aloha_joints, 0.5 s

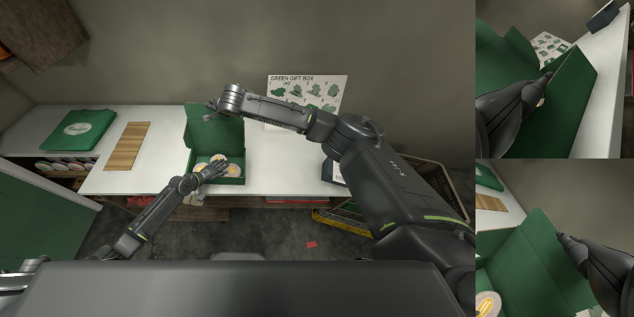R joints 76 14 -81 87 38 -65 57, 597 70 1108, 16 6 -98, 91 37 17, 26, tips 47 87 62, 22 121 81, 4 131 84, -15 122 82, -33 103 72. L joints 4 26 -29 93 50 -30 -30, 479 96 853, 25 -24 -94, -70 63 -34, 23, tips 47 -88 62, 22 -118 85, 4 -129 86, -15 -121 82, -33 -103 71. Torso joints 861. Base. Head 0 55. Camera 123 0 1521, 57 0 -82, 0 -100 0
[0.073, 0.452, -0.512, 1.625, 0.874, -0.531, -0.518, 0.29, 0.047, -0.088, 0.062, 0.022, -0.118, 0.085, 0.004, -0.129, 0.086, -0.015, -0.121, 0.082, -0.033, -0.103, 0.071, 1.320, 0.244, -1.418, 1.525, 0.661, -1.139, 0.990, 0.32, 0.047, 0.087, 0.062, 0.022, 0.121, 0.081, 0.004, 0.131, 0.084, -0.015, 0.122, 0.082, -0.033, 0.103, 0.072, 0.861, 0.000, 0.000, 0.000, 0.000, 0.960]

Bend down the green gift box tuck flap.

[0.072, 0.451, -0.522, 1.603, 0.880, -0.509, -0.540, 0.31, 0.049, -0.086, 0.063, 0.022, -0.120, 0.082, 0.004, -0.129, 0.086, -0.015, -0.121, 0.082, -0.033, -0.103, 0.071, 1.166, 0.338, -1.497, 1.891, 0.223, -1.243, 1.283, 0.31, 0.047, 0.087, 0.062, 0.023, 0.120, 0.081, 0.004, 0.131, 0.084, -0.015, 0.122, 0.082, -0.034, 0.103, 0.072, 0.861, 0.000, 0.000, 0.000, -0.001, 0.960]
